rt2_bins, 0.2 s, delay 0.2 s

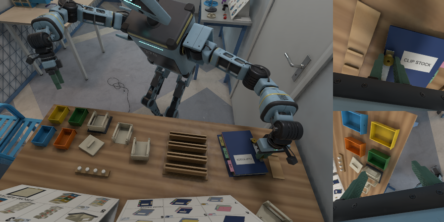R 633 -244 962, 23 34 -91, -50 -76 -41, 100. L 388 754 852, 0 0 -100, 61 -79 0, 22. Base. Camera 913 569 1583, -54 -33 -78, -54 84 2

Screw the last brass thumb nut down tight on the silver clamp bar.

0 128 128 128 128 128 128 23 128 128 128 128 128 128 162 128 128 128
